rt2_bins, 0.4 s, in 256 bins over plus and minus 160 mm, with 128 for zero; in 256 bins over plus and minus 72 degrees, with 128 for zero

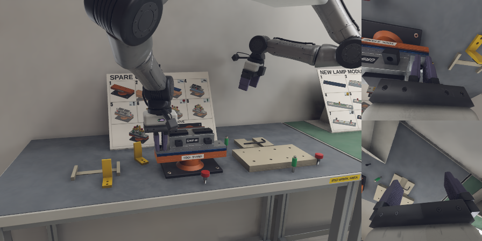R 188 -234 209, 23 0 -97, 0 -100 0, 94. L 246 293 90, 0 0 -100, 68 73 0, 10. Base. Camera -242 880 392, 55 -78 -28, -82 -58 0

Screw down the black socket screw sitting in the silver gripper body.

0 128 128 128 128 128 128 0 135 131 127 128 128 54 255 128 128 128
